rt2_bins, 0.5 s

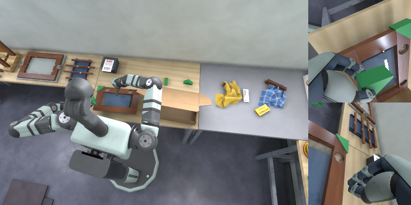R 447 157 146, 1 1 -100, 39 92 1, 0, tips 13 35 103, 20 42 105, 4 40 104, -9 35 50. L 290 298 139, 63 -78 -4, 5 -1 100, 22, tips 13 -21 104, 20 -55 105, 5 -55 105, -8 -35 47. Base. Camera -86 -335 1397, 36 14 -92, 28 -96 -4

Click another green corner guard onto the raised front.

0 143 130 112 127 130 117 255 128 128 128 128 128 128 128 128 128 128 128 128 88 151 103 125 120 171 231 128 128 128 128 128 128 128 128 128 128 128 128 128 128 128
